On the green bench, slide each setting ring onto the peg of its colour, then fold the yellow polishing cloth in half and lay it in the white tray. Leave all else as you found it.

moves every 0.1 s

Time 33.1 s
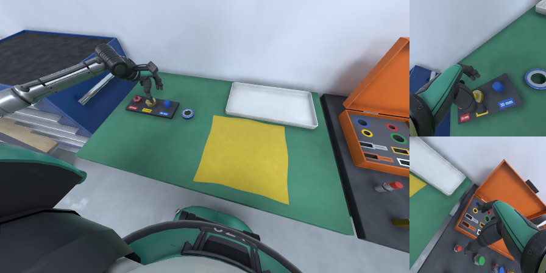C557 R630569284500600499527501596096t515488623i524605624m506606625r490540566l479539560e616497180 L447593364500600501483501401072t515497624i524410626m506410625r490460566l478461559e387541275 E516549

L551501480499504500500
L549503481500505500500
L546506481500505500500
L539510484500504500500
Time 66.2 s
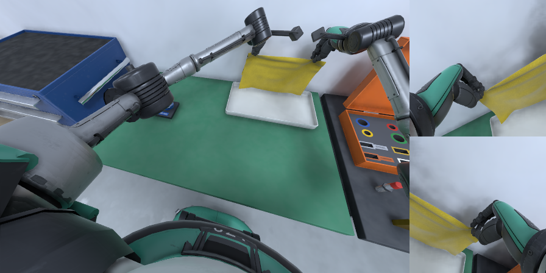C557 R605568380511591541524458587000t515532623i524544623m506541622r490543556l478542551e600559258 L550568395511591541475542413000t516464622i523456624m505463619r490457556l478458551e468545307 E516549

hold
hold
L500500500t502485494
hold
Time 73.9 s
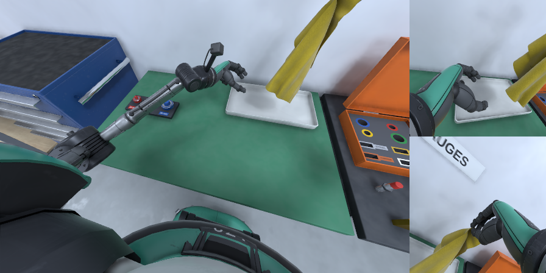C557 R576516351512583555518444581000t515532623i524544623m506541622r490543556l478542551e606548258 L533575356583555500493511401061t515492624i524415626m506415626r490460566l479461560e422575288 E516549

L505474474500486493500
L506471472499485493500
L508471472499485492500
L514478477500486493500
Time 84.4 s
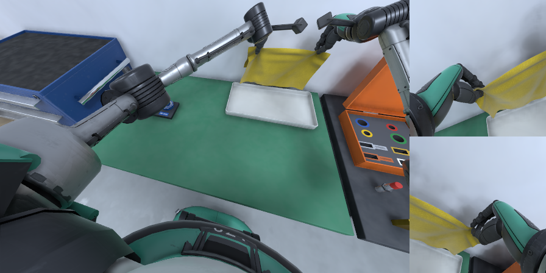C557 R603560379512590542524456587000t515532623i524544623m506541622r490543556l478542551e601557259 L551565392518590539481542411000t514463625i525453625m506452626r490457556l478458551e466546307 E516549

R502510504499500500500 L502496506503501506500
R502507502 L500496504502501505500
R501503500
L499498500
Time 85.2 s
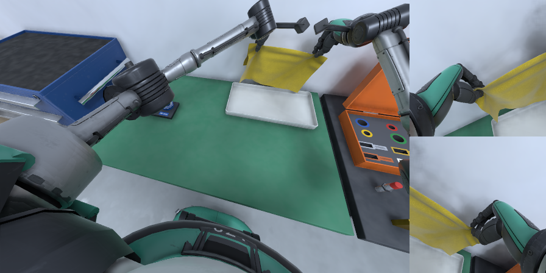C557 R603563380511590541524457587000t515532623i524544623m506541622r490543556l478542551e600558259 L551563394512590541476543413000t514463625i525453625m506452626r490457556l478458551e469544307 E516549

hold
hold
hold
hold
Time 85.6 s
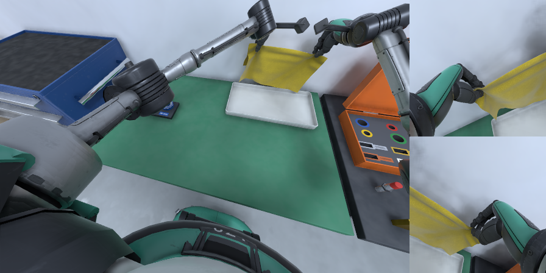C557 R603563380511590541524457587000t515532623i524544623m506541622r490543556l478542551e600558259 L551563394512590541476543413000t514463625i525453625m506452626r490457556l478458551e469544307 E516549

hold
hold
hold
hold
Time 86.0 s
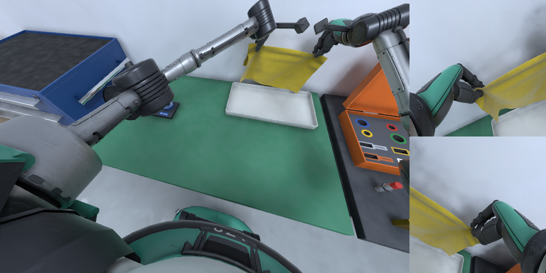C557 R603563380512590541524457587000t515532623i524544623m506541622r490543556l478542551e600558259 L551563394512590541476543413000t514463625i525453625m506452626r490457556l478458551e469544307 E516549

hold
R498499497500501503500e503499498 L498493498
R496498494501501507500 L496486495501501500500
R494497492501501509500 L495480492
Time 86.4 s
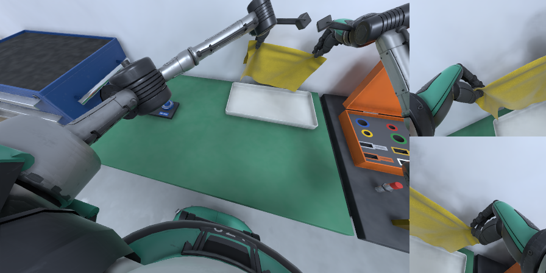C557 R602563379506591542528458586000t515532623i524544623m506541622r490543556l478542551e601558258 L550560393512590542476544413000t514463625i525453625m506452626r490457556l478458551e467543307 E516549

R491496491501501511500 L495477490501501500500
R490495490502501512500 L494473489502501499500e488492505
R488496488502501514500 L494470488502502499500
R486495487502501515500 L494467487502502500500
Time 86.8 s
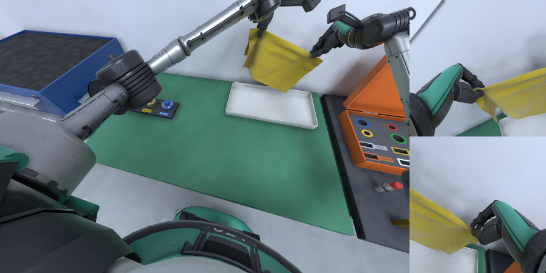C557 R597561374489589544537462585000t515532623i524544623m506541622r490543556l478542551e602561255 L548547388514589544475546415000t514463625i525453625m506452626r490457556l478458551e462541309 E516549

R485495487502501516500 L495466485502501500500
R484495487502501517500 L495465484502501499500
R483494486502501518500 L496464484502502499500
R481493486502501518500 L496464484502502499500e494486503
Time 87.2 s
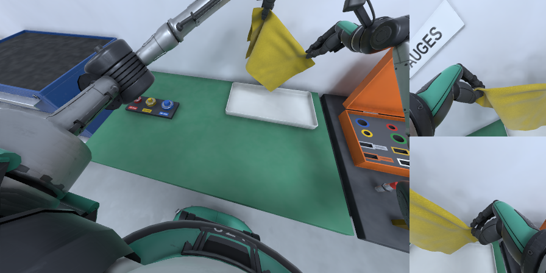C557 R589558368468582548548470583000t516532623i524544623m506541622r490543556l478542551e602566251 L546532382516587547473549417000t514463625i525453625m506452626r490457556l478458551e459537310 E516549

R480493487502501518500 L497464483502502500500e495484502
R479492487502502518500 L497465483502502500500
R479492487503502518500 L498465483502501499500
R479493488502501518500 L499468483502501499500
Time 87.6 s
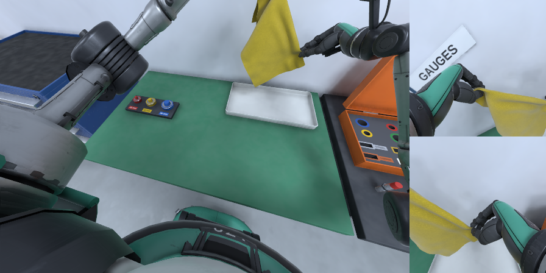C557 R579555363449568552556481580000t516532623i524544623m506541623r490543556l478542551e600572247 L545517375518585549472552419000t514463625i525453625m506452626r490457556l478458551e457531311 E516549

R479492489502501517500 L500470483502502499500
R480492490502501515500e494511494 L499472485502501500500
R481492490502501515500 L500474486502501500500
R483493491502501513500 L501476487502501499500
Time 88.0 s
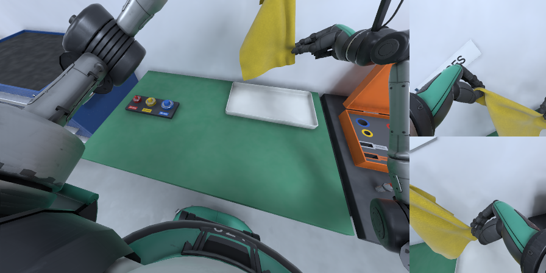C557 R570550358435553555561493579000t516533622i524544623m506541623r490543556l478542551e596577245 L545505368519583552471555422000t514463625i525453625m506452626r490457556l478458551e458526311 E516549

R484494492501501511500 L501479488501501499500
R486495494501500509500 L500483490501501500500e500489499
R489496496501500508500 L500487492501501500500
R494497498 L500492495
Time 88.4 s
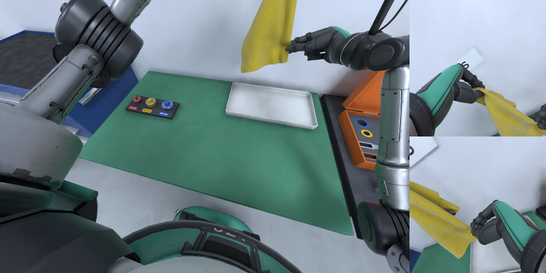C557 R564548356429543556562500578000t516533622i524544624m506541623r490543556l478542551e593581244 L546499365520582553470557423000t514463625i525453625m506452626r490457556l478458551e459522311 E516549

R499500499
hold
hold
hold
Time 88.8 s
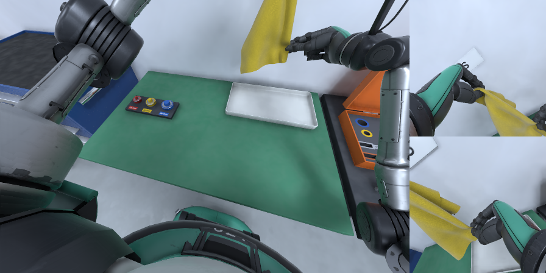C557 R564548356429543556562500578000t516533622i524544624m506541623r490543556l478542551e592581244 L546499364520583553470556423000t514463625i525453625m506452626r490457556l478458551e459522311 E516549

hold
hold
hold
hold
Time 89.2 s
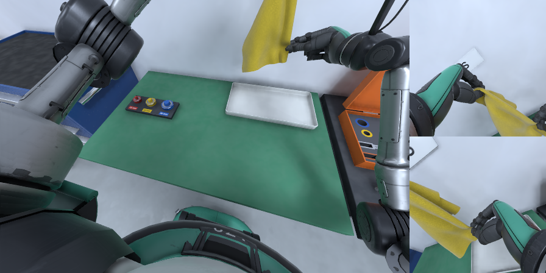C557 R564548356429543556562500578000t516533622i524544624m506541623r490543556l478542551e592581244 L546499364520583553470556423000t514463625i525453625m506452626r490457556l478458551e459522311 E516549

Rt502521492i495491495m499493495
Rt501510497i499502500m500506500r500499502l500499501
R500501500t499490501i502521503m501523503r500499504l501499503
Rt499477502i500537502m501541503r500498508l501498508
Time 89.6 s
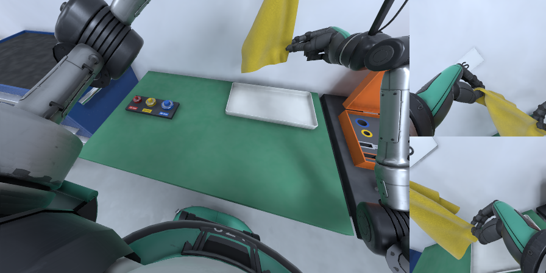C557 R564548356429543556562500578000t517534622i525549625m506548623r490542558l478541552e592581244 L546499364520583553470557423000t514463625i525453625m506452626r490457556l478458551e459522311 E516549

Rt498472503i499535501m500536502r500499505l501499505
Rt499482501i498521499m500521500
Rt500494500i499508499m500508499r500500502l500500502
hold
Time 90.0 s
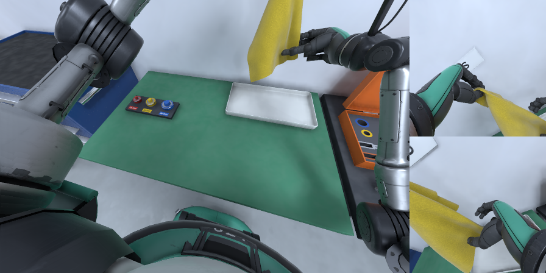C557 R564548356429544556562500578060t515509625i524583625m506584625r490541564l479540558e592581244 L546499364520583553470556423000t514463625i525453625m506452626r490457556l478458551e459522311 E516549

Ri500501500r500500502
hold
Rr500499501
hold
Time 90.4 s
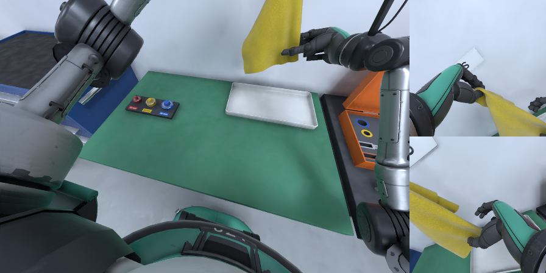C557 R564548356430544556562500578060t515509624i524584625m506585625r490541565l479540559e592581244 L546499364520583553470556423000t514463625i525453625m506452626r490457556l478458551e459522311 E516549

R500499499l500499501
R502498498
R504497496
R507495494501500501500
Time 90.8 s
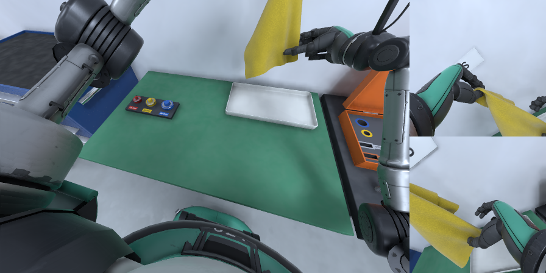C557 R565547355430543556562500578060t515509625i524584625m506585625r490540566l478539560e593581243 L546499364520583553470556423000t514463625i525453625m506452626r490457556l478458551e459522311 E516549

R510494492501499502500
R513492489501499502500
R517492485502499502500
R521501483502499502500
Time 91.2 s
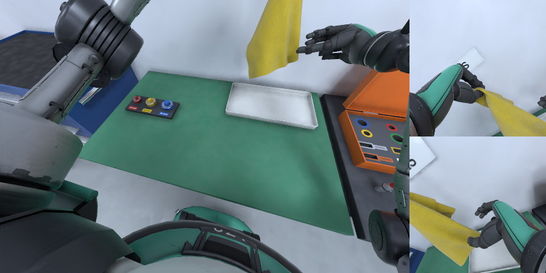C557 R572544350428540556561500579060t515509625i524584625m506585625r490540566l478539560e596581239 L546499364520583553470556423000t514463625i525453625m506452626r490457556l478458551e459522310 E516549

R522512483502499503500
R516527488502499503500
R509538494502499503500
R505540498502499503500
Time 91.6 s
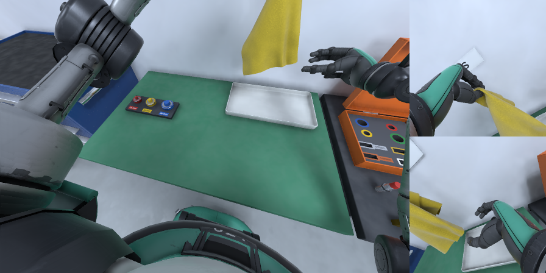C557 R578557346425535556560500580060t515509625i524584625m506585625r490540566l478539560e596586228 L546499364520583553470556423000t514463625i525453625m506452626r490457556l478458551e459522311 E516549

R503535499502499502500
R502529498502499502500
R502523498502499502500
R501516499502499502500
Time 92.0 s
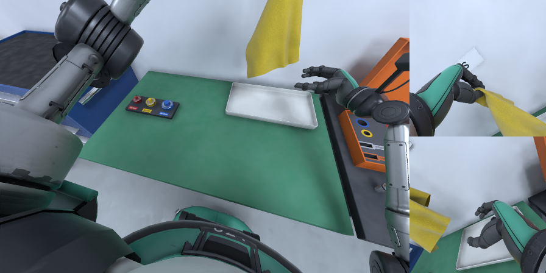C557 R579569345423531556559500581060t515509625i524584625m506585625r490540566l478539560e593590222 L546499364520583553470556423000t514463625i525453625m506452626r490457556l478458551e459522311 E516549

R501511500501499502500
hold
hold
R500500499
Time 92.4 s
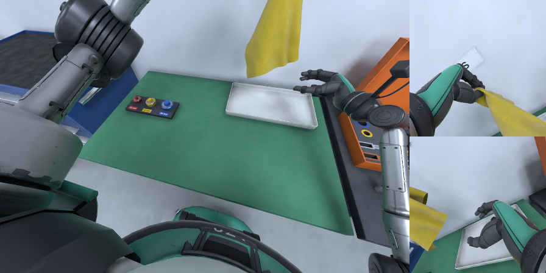C557 R579570345422529555558500581060t515509625i524584625m506585625r490540566l478539560e592590221 L546499364520583553470556423000t514463625i525453625m506452626r490457556l478458551e459522311 E516549

hold
hold
hold
hold
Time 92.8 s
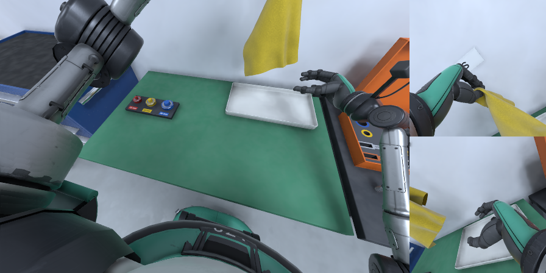C557 R579571345422530555558500581060t515509625i524584625m506585625r490540566l478539560e592590220 L546499364520583553470556423000t514463625i525453625m506452626r490457556l478458551e459522311 E516549

hold
hold
hold
hold
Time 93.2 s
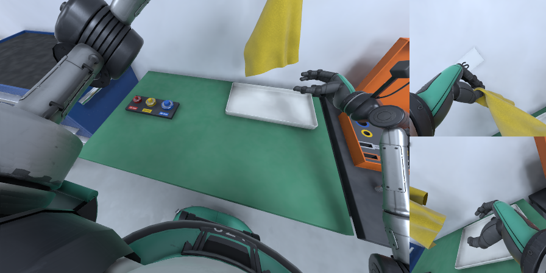C557 R579571345422530555558500581060t515509625i524584625m506585625r490540566l478539560e592590220 L546499364520583553470556423000t514463625i525453625m506452626r490457556l478458551e459522311 E516549

hold
hold
hold
hold
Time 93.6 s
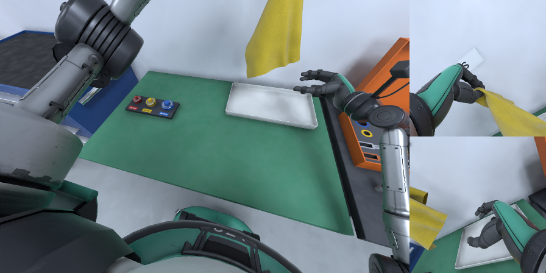C557 R579571345422530555558500581060t515509625i524584625m506585625r490540566l478539560e592590220 L546499364520583553470556423000t514463625i525453625m506452626r490457556l478458551e459522311 E516549

hold
hold
hold
hold
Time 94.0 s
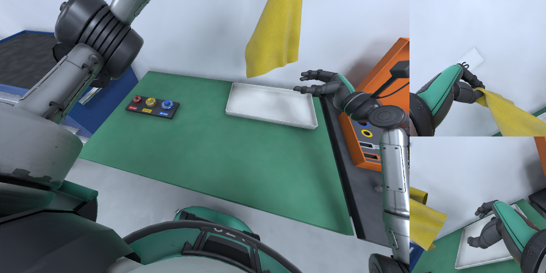C557 R579571345422530555558500581060t515509625i524584625m506585625r490540566l478539560e592590220 L546499364520583553470556423000t514463625i525453625m506452626r490457556l478458551e459522311 E516549

hold
hold
hold
hold
